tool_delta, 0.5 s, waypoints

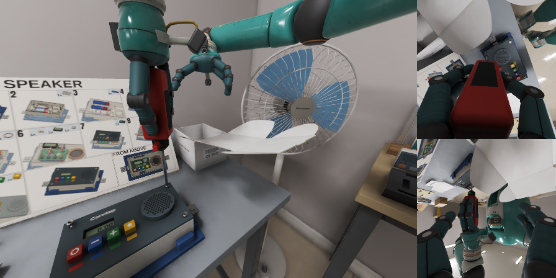R -17 7 358, -8 57 -82, 100 1 -10, 111, tips 0 -65 146, 12 64 147, -12 64 147. L -89 61 232, -2 100 4, 2 4 -100, 35, tips 0 25 144, 12 -27 146, -12 -27 147. Base. Head -46 22. Camera 254, 0 37 93, 100 0 0

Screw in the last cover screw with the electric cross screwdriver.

R501500501500500500501t500500501i500500500m500500500 L475515475500500496485t500463481i500531488m500532488 B500500500
